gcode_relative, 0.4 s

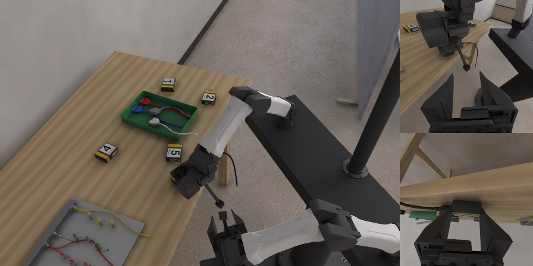R 515 -211 21, 25 -66 -71, 93 37 -1, 60. L 487 17 142, -26 -85 -45, -96 18 21, 59. Camera 724 499 1096, -24 -64 -73, -92 39 -4

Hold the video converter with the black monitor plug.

T1 G91 G1 X3.3 Y5.4 Z62.9 A6.5 B-0.7 C-1.6 S49.6
T2 G91 G1 X3.3 Y-22.8 Z-12.8 A4.5 B-17.7 C-4.0 S57.9
